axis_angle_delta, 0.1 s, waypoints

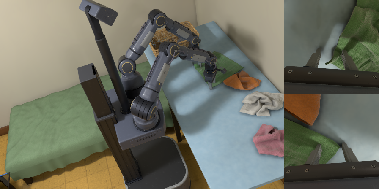R 542 37 815, 3 3 -100, -67 -74 -4, 52. L 531 270 815, 2 -3 -100, 67 -75 4, 52. Base. Camera 19 -1312 2201, 4 73 -68, 94 -25 -22

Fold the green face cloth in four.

right position: 0.0 0.0 -0.3
left position: 0.0 0.0 -0.4
base: 0.0 0.1 0.0
